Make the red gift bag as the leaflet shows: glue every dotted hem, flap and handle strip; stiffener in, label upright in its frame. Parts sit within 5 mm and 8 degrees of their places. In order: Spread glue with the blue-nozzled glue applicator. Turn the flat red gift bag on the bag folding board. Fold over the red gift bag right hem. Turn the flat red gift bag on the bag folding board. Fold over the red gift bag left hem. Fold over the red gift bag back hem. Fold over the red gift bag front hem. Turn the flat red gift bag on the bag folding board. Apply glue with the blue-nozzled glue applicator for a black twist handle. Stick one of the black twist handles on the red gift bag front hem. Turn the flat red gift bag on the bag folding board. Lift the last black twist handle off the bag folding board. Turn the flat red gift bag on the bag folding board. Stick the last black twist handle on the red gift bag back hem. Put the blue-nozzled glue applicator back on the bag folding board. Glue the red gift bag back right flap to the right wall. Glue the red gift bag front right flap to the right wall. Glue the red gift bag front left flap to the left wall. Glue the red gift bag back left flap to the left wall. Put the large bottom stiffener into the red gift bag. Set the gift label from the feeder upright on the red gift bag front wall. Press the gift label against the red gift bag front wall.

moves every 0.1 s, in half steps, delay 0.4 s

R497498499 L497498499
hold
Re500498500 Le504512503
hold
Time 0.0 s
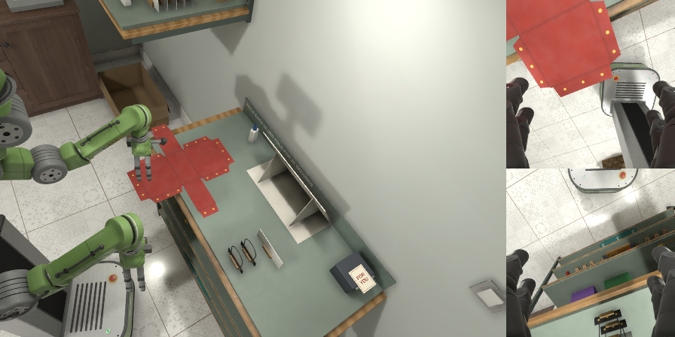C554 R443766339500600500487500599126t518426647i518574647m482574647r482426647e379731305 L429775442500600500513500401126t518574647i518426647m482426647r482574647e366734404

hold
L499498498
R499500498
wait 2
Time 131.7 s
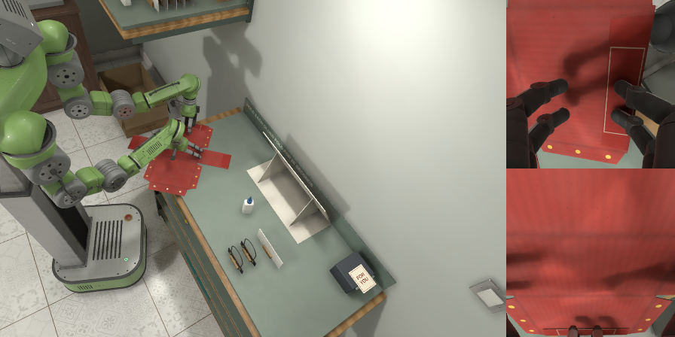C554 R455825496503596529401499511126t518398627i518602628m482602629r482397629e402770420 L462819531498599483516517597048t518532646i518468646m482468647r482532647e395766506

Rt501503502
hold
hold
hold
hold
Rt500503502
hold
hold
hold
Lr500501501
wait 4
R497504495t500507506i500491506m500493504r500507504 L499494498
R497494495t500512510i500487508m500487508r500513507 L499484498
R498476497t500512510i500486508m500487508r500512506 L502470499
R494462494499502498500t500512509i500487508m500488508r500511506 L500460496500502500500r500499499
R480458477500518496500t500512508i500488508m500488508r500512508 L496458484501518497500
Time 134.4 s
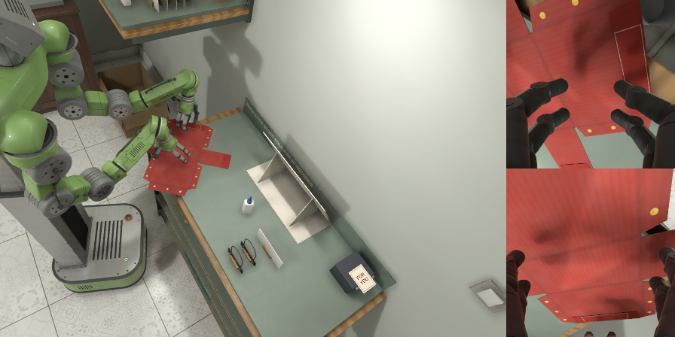C554 R446812484517595525411504546126t518424646i518577645m482574646r482423645e390772409 L460806523498599488552512585048t518532646i518468646m482468647r482532646e392761501

R483492416520568516500t500509500i500489500m500489500r500511500 L489488440506570494500e483500477
R498496419522562522500t500510500i500488500m500489500r500511500 L490496449505562497500
R514498426522556531500t500510500i500488500m500489500r500511500 L492500456505554497500
R533500440518544536500t500509500i500488500m500488500r500511500e492494498 L494508469504544500500e491506489
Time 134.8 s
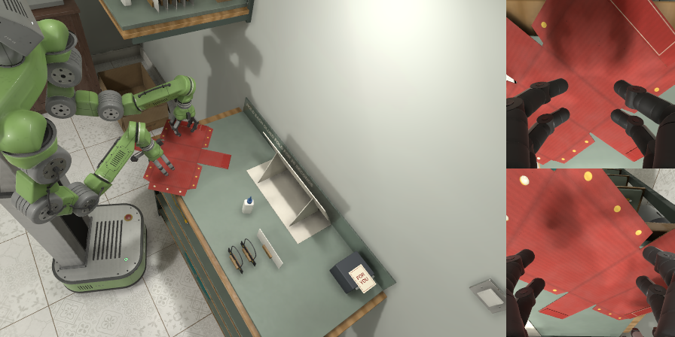C554 R438809467528594520445499584112t518433647i518561647m482559647r482439647e379777396 L459801510499600493588504547048t518532646i518468646m482468647r482532646e387758495

R547500453515532535500t500509500i500488500m500488500r500512500 L497512479503534501500
R551500467509522529500t500509500i500488500m500490500r500512500 L499508489500520500500
R546498479504514520500t500509500i500495500m500495500r500505500 L498502497
R526498490501506511500t500509500i500496500m500497500r500505500
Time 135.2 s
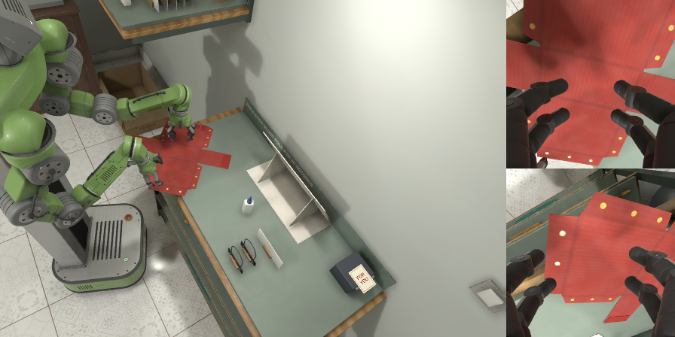C554 R437808450522595523490479597086t518445647i518547647m482546647r482453647e371776386 L457800499500600499600500501048t518532646i518468646m482468647r482532646e384759491

Rt500510500m500498500
Rt500504499i500492498m500492498r500508498
R497498499t500513497i500478494m500479494r500521494
Rt500504500i500501500m500501500r500499500
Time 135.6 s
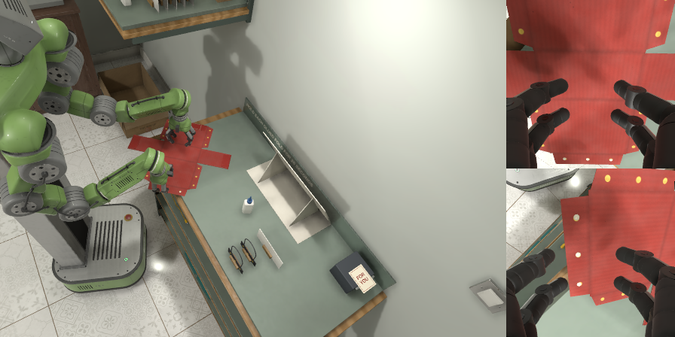C554 R447808443506596529514471595062t518456647i518534647m482534647r482465647e378773392 L457802496500600500599500484048t518532646i518468646m482468647r482532646e383760490

hold
hold
hold
hold
